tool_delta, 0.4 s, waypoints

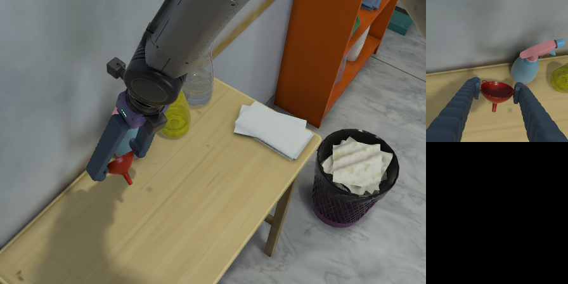R -187 894 599, -30 93 23, 76 8 64, 81. Camera 1028, 2 81 59, 100 -3 0

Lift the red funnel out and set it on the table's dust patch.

R482480566485482516499
